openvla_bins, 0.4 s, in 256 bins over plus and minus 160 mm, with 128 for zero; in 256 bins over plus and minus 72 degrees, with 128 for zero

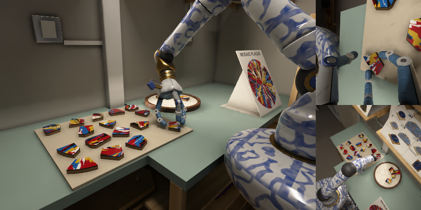R 58 53 635, 14 95 -28, -22 31 93, 58, tips 0 -37 147, 32 18 147, -32 19 147. Base. Camera 294, 1 -95 -32

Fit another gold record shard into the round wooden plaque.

128 131 129 128 128 128 101 128 131 128 126 126 128 130 127 128 128 128 128
